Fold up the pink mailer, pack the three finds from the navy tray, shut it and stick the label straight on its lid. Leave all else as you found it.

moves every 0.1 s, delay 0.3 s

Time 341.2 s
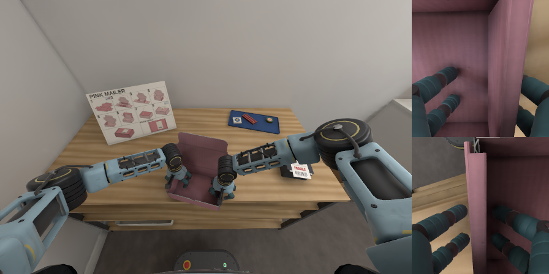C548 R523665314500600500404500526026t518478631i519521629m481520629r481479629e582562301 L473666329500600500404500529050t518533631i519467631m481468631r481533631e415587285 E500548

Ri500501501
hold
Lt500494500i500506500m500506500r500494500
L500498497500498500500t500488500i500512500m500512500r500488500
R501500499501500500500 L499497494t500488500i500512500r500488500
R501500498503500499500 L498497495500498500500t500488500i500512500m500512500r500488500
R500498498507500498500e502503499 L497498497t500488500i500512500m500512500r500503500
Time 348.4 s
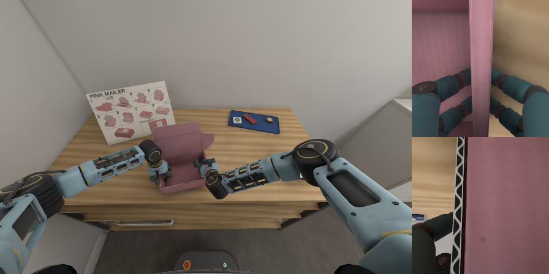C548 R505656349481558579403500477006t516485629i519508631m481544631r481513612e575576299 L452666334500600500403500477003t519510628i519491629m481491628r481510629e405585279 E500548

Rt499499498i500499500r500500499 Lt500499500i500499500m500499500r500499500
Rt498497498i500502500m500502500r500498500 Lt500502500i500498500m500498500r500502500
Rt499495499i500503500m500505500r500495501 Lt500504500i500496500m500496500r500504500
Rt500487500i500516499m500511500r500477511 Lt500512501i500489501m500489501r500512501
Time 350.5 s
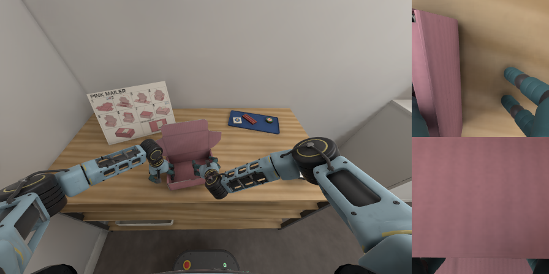C548 R504655348479558579404503472089t519446630i519551631m481552631r481467630e575575301 L453666335500600500403500477056t519534631i519461631m481461631r481534631e406585281 E500548

Li500513499m500517498
R508506505 Li500514499m500518498
Rt500509502 Li500514499m500518498
Rt500510502 Li500515498m500519497
Li500515498
Li500515498m500520497
Li500516498
Rt500511502 Lm500520497
Rt500511503 Li500516498
Lm500521497
Li500517497m500521496
Rt500511502 Lm500522496
R507496505 L495493497
R507478505 L494477497
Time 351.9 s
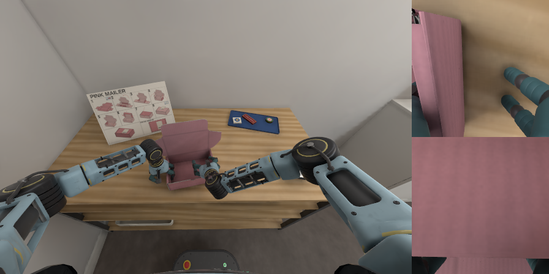C548 R503655348479558579404503472087t519448632i519551631m481552631r481468630e574575301 L453665336501600501403501477053t519534631i519464631m481464631r481534631e405586281 E500548

R512460504499503502500t500511501 L494462497i500517497m500522496
R523446503498500497500e530459504 L494452497
R542449500496496490500e538446501 L495448493
R564462499492494483500e549449492 L495447491i500516498
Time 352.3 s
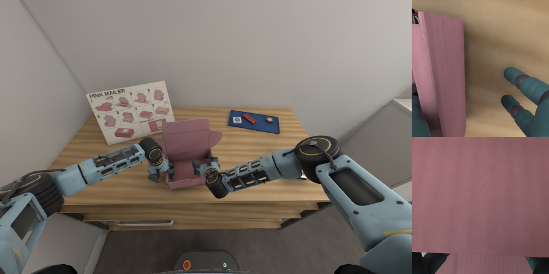C548 R504648347478559577404501472086t519449632i519551631m481552631r481469630e577572299 L453657334501600501403501477051t519534631i519466631m481465631r481534631e404583279 E500548

R583476500490493479500t500505500e562457480 L499452481499499501500m500523496
R583486495487489479500t500495499r500484495e566474469 L515456468i500502500m500504499
R583491493487486479500t500491499r500520507e567487459 L525463454i500490501m500488502
R583494492487484480500t500491499r500526509e563493453 L530469444499500500500i500487502m500483503
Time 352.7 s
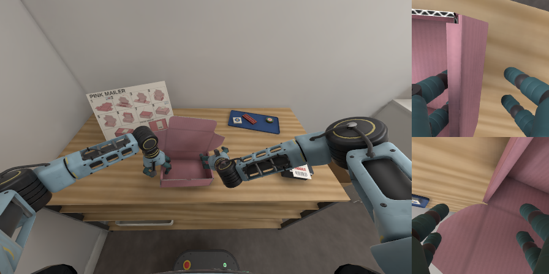C548 R520637347483567572407514465077t519458633i519551631m481552631r481423623e592556299 L452643333499600500403499477039t519534631i519478629m481482629r481534631e399577279 E500548

R583495492488482481500r500522507e557493450 L532472441
R583495493489480481500r500513503e549498447 L532474439
R569496494491483485500e537502454 L526479449
R544497496494489490500e522501471 L517486467m500498500
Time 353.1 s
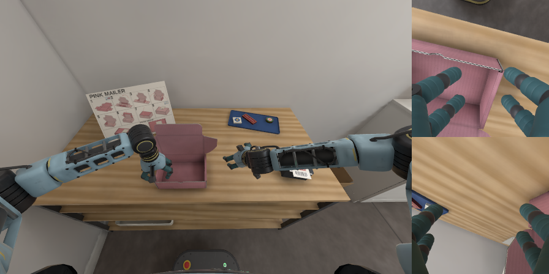C548 R547635345489580559419527448086t519449631i519551631m481552631r481442630e612552285 L461632317500600500403500476049t519534631i519469631m481470631r481534631e396575276 E500548

Re509501487 L508493484
R505499499499498498500
hold
hold
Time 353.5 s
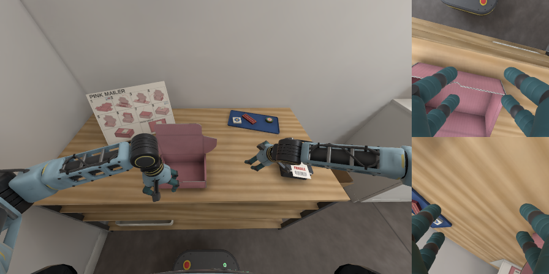C548 R564635344491586551433532434086t519449631i519551631m481552631r481448631e621552273 L467627305499600500403499476051t519534631i519467631m481466631r481534631e396576277 E500548

L500500498
hold
hold
L499500498
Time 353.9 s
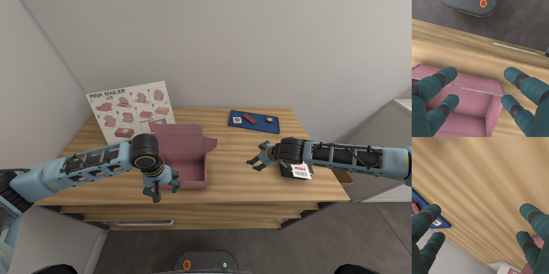C548 R564634344491586550433533433086t519449631i519551631m481552631r481448631e622553272 L467627304500600499403500477051t519534631i519467631m481466631r481534631e396576277 E500548

hold
hold
hold
hold
B499498504
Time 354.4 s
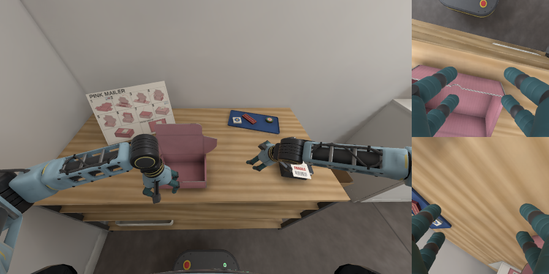C548 R564634344491586550433533433086t519449631i519551631m481552631r481448631e622553273 L467627304500600499403500477051t519534631i519467631m481466631r481534631e396576277 E500548

B497493512
B494488522
B491483531
B489479539
B487474547
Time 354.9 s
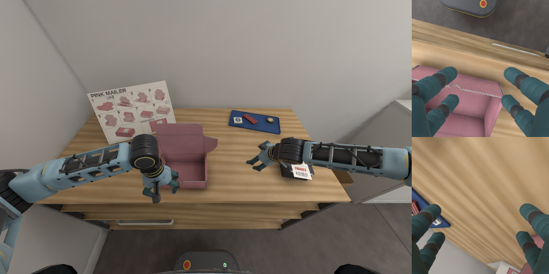C548 R565634343492586550433533433086t519449631i519551631m481552631r481448631e623552272 L467627304500600499403500477051t519534631i519467631m481466631r481534631e397575276 E500548

R501500499 B486470555
B485466562
B483463568
B482460573
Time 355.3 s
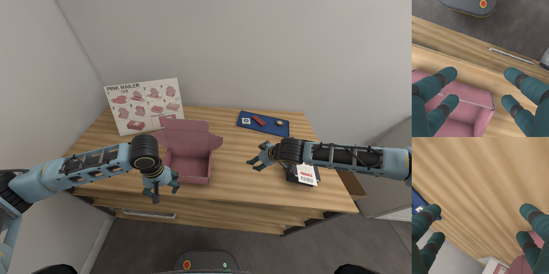C548 R564634344492586550433533433086t519449631i519551631m481552631r481448631e623553274 L467627304500600499403500477051t519534631i519467631m481466631r481534631e397575273 E500548

B481458578
B480456581
B479454584
L500500499 B479453585
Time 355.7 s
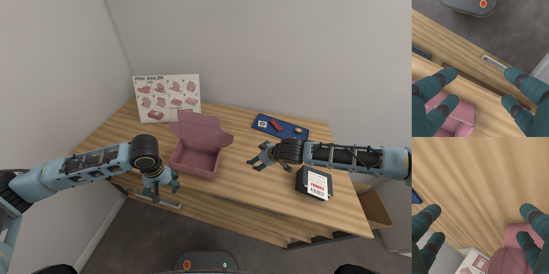C548 R564634344492586550433533433086t519449631i519551631m481552631r481448631e623553275 L467627304500600499403500477051t519534631i519467631m481466631r481534631e397576272 E500548

B480453586
B480453585
B480454584
B480456581
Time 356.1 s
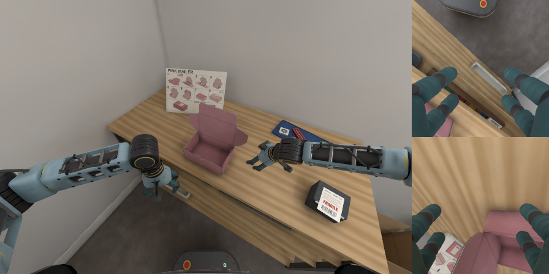C548 R564634344492586550433533433086t519449631i519551631m481552631r481448631e622553273 L467627304500600500403500477051t519534631i519467631m481466631r481534631e396576277 E500548

B481458578
B482460573
B483463568
B484466562
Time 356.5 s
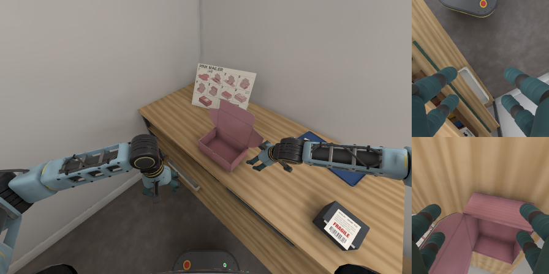C548 R564635344491586550433532433086t519449631i519551631m481552631r481448631e622553275 L467627304500600499403500477051t519534631i519467631m481466631r481534631e396576273 E500548

B486470555
B488474547
B490479539
B491484531
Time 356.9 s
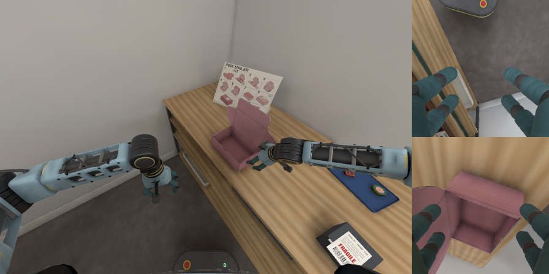C548 R564635344491586550433532433086t519449631i519551631m481552631r481448631e622553273 L467627304500600499403500477051t519534631i519467631m481466631r481534631e395576277 E500548

B494489522
B496493513
hold
hold
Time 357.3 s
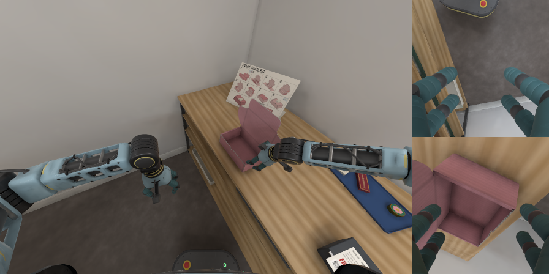C548 R564635344491586550433532433086t519449631i519551631m481552631r481448631e621553273 L467627304500600499403500477051t519534631i519467631m481466631r481534631e395576276 E500548

hold
hold
hold
hold
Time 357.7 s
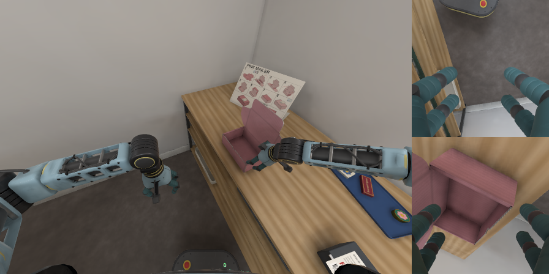C548 R564635344491586550433532433086t519449631i519551631m481552631r481448631e622553273 L467627304500600499403500477051t519534631i519467631m481466631r481534631e396576277 E500548

E495500
E474500
E442500
E409500
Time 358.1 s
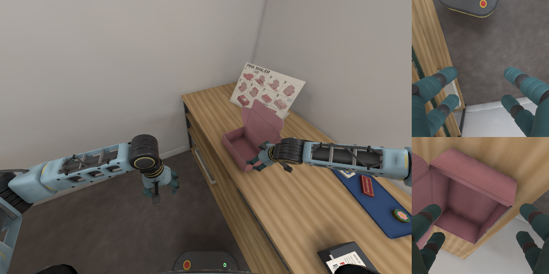C548 R564634344491586550433533433086t519449631i519551631m481552631r481448631e622553273 L467627304500600499403500476051t519534631i519467631m481466631r481534631e395576276 E500548

E386500
E379500
E391500
E421500
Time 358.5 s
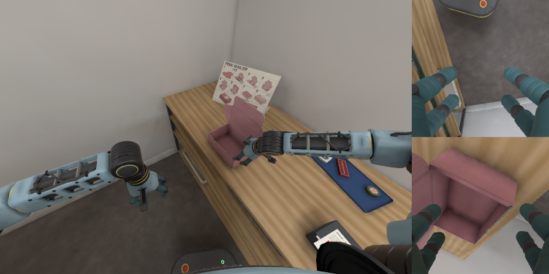C548 R536635355480586547451533419086t519449631i519551631m481552631r481448631e609553300 L451627293500600499411500454051t519534631i519467631m481466631r481534631e388576249 E486548

hold
hold
hold
hold
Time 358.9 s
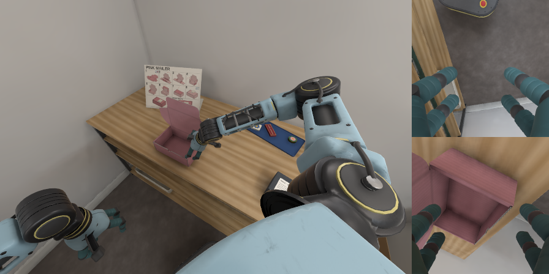C548 R481635356462586534489532406086t519449631i519551631m481552631r481448631e571553337 L430627264500600499439500421051t519534631i519467631m481466631r481534631e392576198 E461548

hold
hold
hold
Re501506499
Re507516497
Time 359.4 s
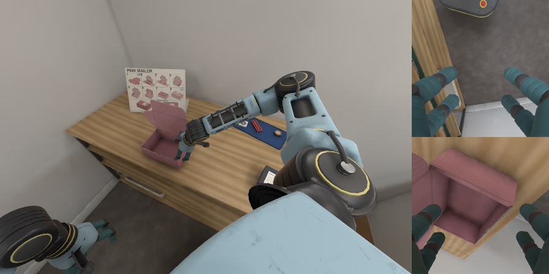C548 R476635355460586532493532406086t519449631i519551631m481552631r481448631e566553339 L429627261500600499442500419051t519534631i519467631m481466631r481534631e393576194 E459548

Re510525495
Re512530493
Re511534491
Re510533490
Re509532489
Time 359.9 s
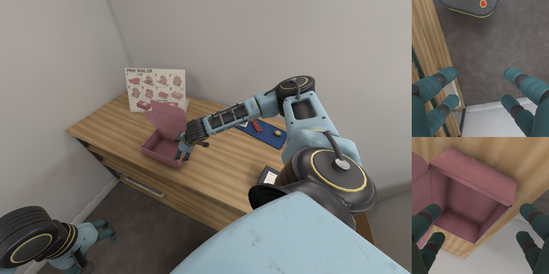C548 R476634355461586532493532406086t519449631i519551631m481552631r481448631e569559338 L429627261500600499442500419051t519534631i519467631m481466631r481534631e393576194 E459548

Re507532488
Re506533487
Re505535485
Re503537483
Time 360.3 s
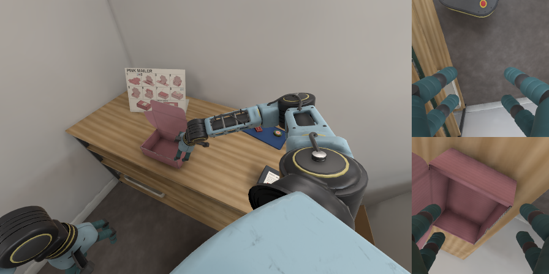C548 R476635355461586532494532406086t519449631i519551631m481552631r481448631e572569335 L429627261500600499442500419051t519534631i519467631m481466631r481534631e393576194 E459548

R500499499e501541479
Re499544475
Re495548470
Re491550465
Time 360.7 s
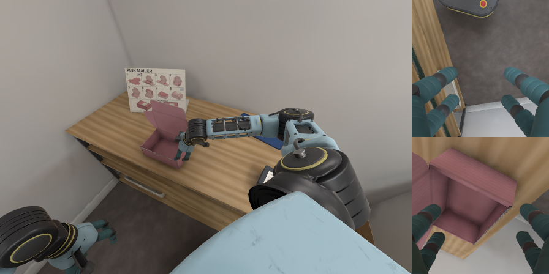C548 R476634355460586532494532406086t519449631i519551631m481552631r481448631e574581330 L429627261500600499442500419051t519534631i519467631m481466631r481534631e393575194 E459548

Re485553460
Re479553454
Re471551450
R501500500e471541455
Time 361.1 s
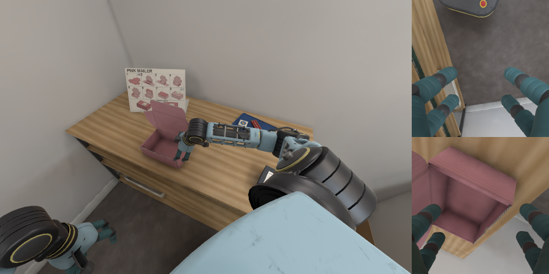C548 R476634355460586532494532405086t519449631i519551631m481552631r481448631e572596319 L429627261500600499442500419051t519534631i519467631m481466631r481534631e393576194 E459548

Re478526469
hold
hold
hold
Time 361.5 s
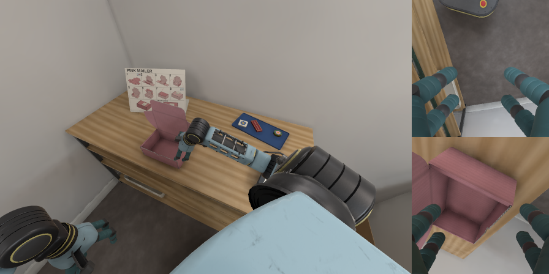C548 R476635355460586532494532405086t519449631i519551631m481552631r481448631e564610305 L429627261500600499442500419051t519534631i519467631m481466631r481534631e393576194 E459548

hold
hold
R520507502515501506500
R541514506530501512500e564494452
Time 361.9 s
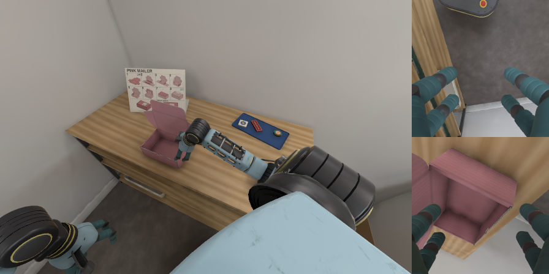C548 R476635355460586532493532406086t519449631i519551631m481552631r481448631e563611304 L429627261500600499442500419051t519534631i519467631m481466631r481534631e393576194 E459548

R559518508543499516500e582486429
R566515510548496517500e570481417
R570513512550493515500
R572512515549490511500
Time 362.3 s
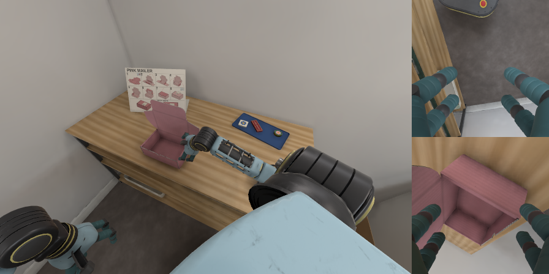C548 R488639359452567557487558420086t519449631i519551631m481552631r481448631e578610292 L429627261500600499442500419051t519534631i519467631m481466631r481534631e393575194 E459548

R574509518546488505500
R574504521542486499500
R572496526536486491500
R568487532531487483500
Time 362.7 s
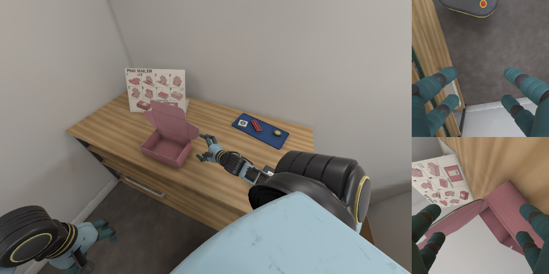C548 R510641366438524575484589458086t519449631i519551631m481552631r481448631e590605269 L429627262500600499442500418051t519534631i519467631m481466631r481534631e393576195 E459548

R562476539524489474500
R554467544518491466500
R546459547512492459500
R536456547507493456500
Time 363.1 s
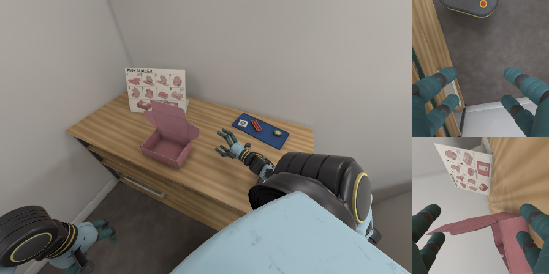C548 R529637374431512571503599487086t519449631i519551631m481552631r481448631e593602270 L429627262500600499442500419051t519534631i519467631m481466631r481534631e393576194 E459548

R521464538504495463500e532412562
R507473526502496473500e514441543
R501482518500497480500e503471524
R503485514500498483500e499488514
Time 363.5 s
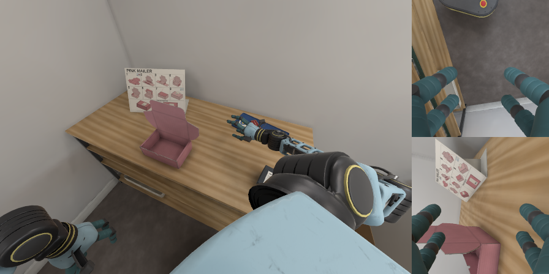C548 R543626389435536567548588499086t519449631i519551631m481552631r481448631e608576288 L429627262500600499442500419051t519534631i519467631m481466631r481534631e392576194 E459548

R507487514500499484500e499492510
R509488515500500484500e498492512
R510486521498499478500e495492519
R513483531496500467500e489491532
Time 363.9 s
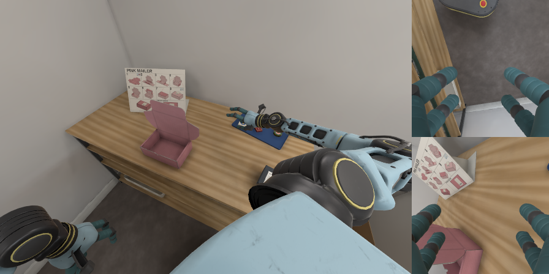C548 R544620396443550565566575501086t519449631i519551631m481552631r481448631e609569295 L429627262500600499442500419051t519534631i519467631m481466631r481534631e393576194 E459548

R518483541493504459500e480490546
R523488548490512455500e470482559
R527496548490522457500e461467565
R529505543491531461500
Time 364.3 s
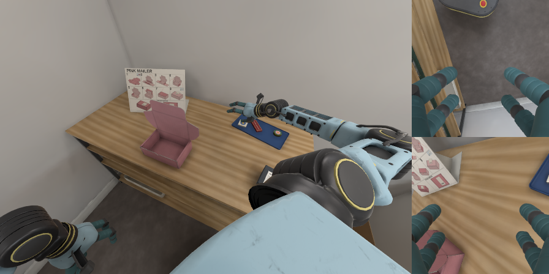C548 R547617404459567562585553500086t519449631i519551631m481552631r481448631e606566304 L429627262500600499442500419051t519534631i519467631m481466631r481534631e393576194 E459548

R532516539495534468500
R532527537498531477500e419442562
R525528530501522486500e426464546
R514518519502513493500
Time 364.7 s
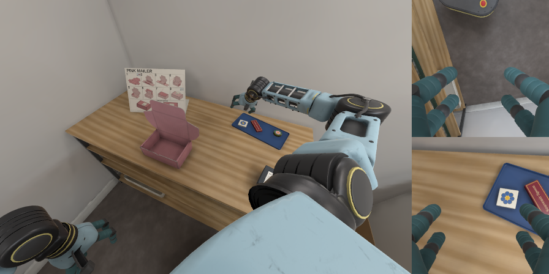C548 R559621420514582556594508466086t519449631i519551631m481552631r481448631e592552324 L429627261500600499442500419051t519534631i519467631m481466631r481534631e393576194 E459548

R506508508
hold
hold
hold
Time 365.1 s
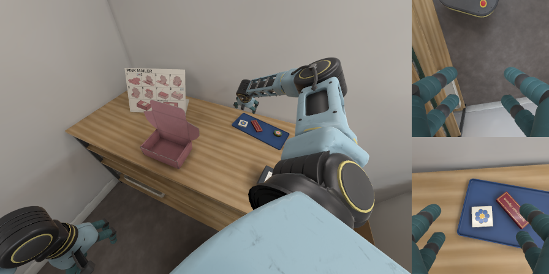C548 R564627426529579554588500452086t519449631i519551631m481552631r481448631e575543335 L429627261500600499442500419051t519534631i519467631m481466631r481534631e393576193 E459548

hold
hold
hold
R500498498
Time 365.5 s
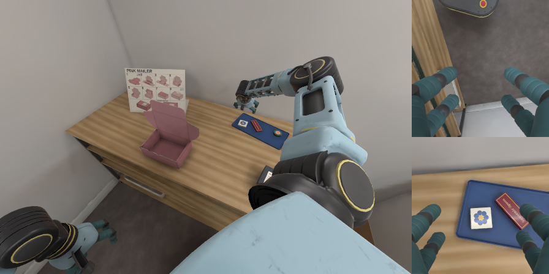C548 R564627426529579554588500452086t519449631i519551631m481552631r481448631e574543336 L429627261500600499442500418051t519534631i519467631m481466631r481534631e393576194 E459548

hold
hold
hold
hold
R499499498501501502500
